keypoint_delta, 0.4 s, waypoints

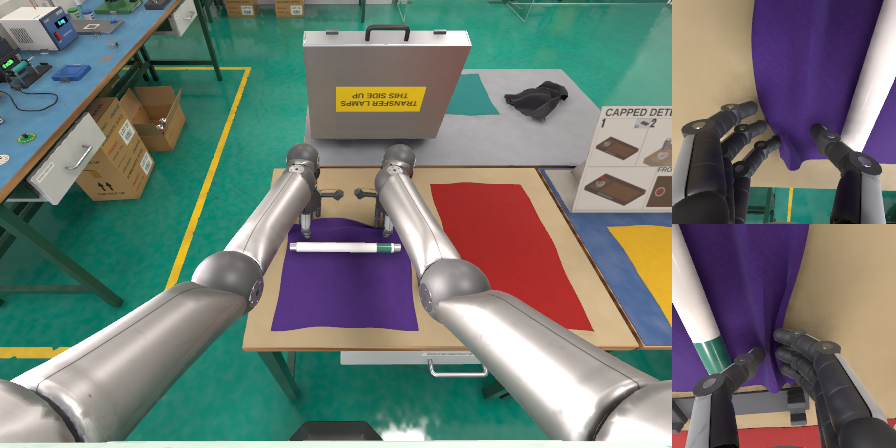R 142 705 554, -1 100 0, 5 0 100, 11, tips 0 -31 145, 23 -2 145, 0 -2 145, -23 2 145. L -78 704 559, -1 100 1, -5 1 -100, 50, tips 0 40 145, 23 -38 147, 0 -28 147, -23 -9 149. Base. Head 0 52. Camera 1523, 0 79 62, 100 0 0

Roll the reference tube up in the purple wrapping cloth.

R501502500500500514499500491t500514497i500496498m500496498r500494499 L499507498502499519499501470t500483497i500510499m500509498r500513495 B500500500
